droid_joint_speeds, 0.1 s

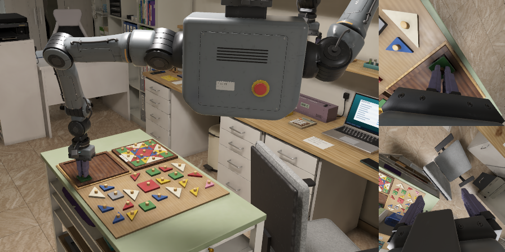R joints 140 29 -129 98 -75 41 149, 496 -219 531, 0 0 -100, 0 -100 0, 94. L joints 37 90 -98 90 -30 -1 88, 196 616 49, 0 1 -100, 4 100 1, 11. Torso joints 707. Base. Camera -1138 -34 866, 91 15 -39, 17 -99 2

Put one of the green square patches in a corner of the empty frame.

[0.00, 0.00, 0.00, 0.00, 0.00, 0.00, 0.00, 0.00, -0.04, -0.06, -0.03, -0.06, 0.06, 0.00, 0.01, 1.00, 0.000, 0.000, 0.000, 0.00]
